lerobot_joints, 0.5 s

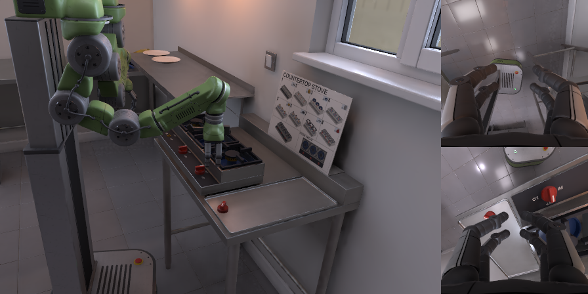R joints -3 -26 77 68 105 165 23, 444 -175 148, 0 1 -100, 9 100 1, 20, tips 18 -17 146, 18 18 146, -18 17 147, -18 -17 147. L joints 88 -54 78 91 115 153 -149, 90 454 121, 0 0 -100, 100 6 0, 60, tips 18 38 147, 18 -38 146, -18 -38 146, -18 38 146. Torso joints 749. Base. Camera 278 -1262 728, 16 89 -43, 99 -15 5
{"right_j1.pos": -3.2, "right_j2.pos": -26.2, "right_j3.pos": 76.7, "right_j4.pos": 68.1, "right_j5.pos": 105.1, "right_j6.pos": 165.2, "right_j7.pos": 23.1, "right_grip.pos": 16, "right_thumb_x.pos": 18.1, "right_thumb_y.pos": -17.4, "right_thumb_z.pos": 146.3, "right_index_x.pos": 18.4, "right_index_y.pos": 18.1, "right_index_z.pos": 146.2, "right_middle_x.pos": -18.4, "right_middle_y.pos": 16.9, "right_middle_z.pos": 146.7, "right_ring_x.pos": -18.4, "right_ring_y.pos": -16.8, "right_ring_z.pos": 146.6, "left_j1.pos": 88.0, "left_j2.pos": -54.1, "left_j3.pos": 77.6, "left_j4.pos": 91.2, "left_j5.pos": 115.3, "left_j6.pos": 153.4, "left_j7.pos": -149.3, "left_grip.pos": 47, "left_thumb_x.pos": 18.4, "left_thumb_y.pos": 37.8, "left_thumb_z.pos": 146.8, "left_index_x.pos": 18.4, "left_index_y.pos": -37.8, "left_index_z.pos": 146.3, "left_middle_x.pos": -18.4, "left_middle_y.pos": -37.8, "left_middle_z.pos": 146.3, "left_ring_x.pos": -18.4, "left_ring_y.pos": 37.8, "left_ring_z.pos": 146.3, "t1.pos": 749.3, "forward.pos": 0.0, "left.pos": 0.0, "turn_left.pos": 0.0}

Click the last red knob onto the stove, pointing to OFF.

{"right_j1.pos": 9.6, "right_j2.pos": -9.3, "right_j3.pos": 48.7, "right_j4.pos": 76.8, "right_j5.pos": 112.8, "right_j6.pos": 156.5, "right_j7.pos": 40.6, "right_grip.pos": 1, "right_thumb_x.pos": 18.1, "right_thumb_y.pos": -7.4, "right_thumb_z.pos": 143.1, "right_index_x.pos": 18.4, "right_index_y.pos": 4.3, "right_index_z.pos": 142.1, "right_middle_x.pos": -18.4, "right_middle_y.pos": 2.6, "right_middle_z.pos": 142.0, "right_ring_x.pos": -18.4, "right_ring_y.pos": -2.6, "right_ring_z.pos": 141.7, "left_j1.pos": 88.0, "left_j2.pos": -54.0, "left_j3.pos": 77.6, "left_j4.pos": 91.2, "left_j5.pos": 115.3, "left_j6.pos": 153.4, "left_j7.pos": -149.4, "left_grip.pos": 48, "left_thumb_x.pos": 18.4, "left_thumb_y.pos": 37.6, "left_thumb_z.pos": 147.0, "left_index_x.pos": 18.4, "left_index_y.pos": -38.5, "left_index_z.pos": 147.1, "left_middle_x.pos": -18.4, "left_middle_y.pos": -38.5, "left_middle_z.pos": 147.1, "left_ring_x.pos": -18.4, "left_ring_y.pos": 38.5, "left_ring_z.pos": 147.1, "t1.pos": 749.3, "forward.pos": 0.2, "left.pos": 0.0, "turn_left.pos": 0.0}
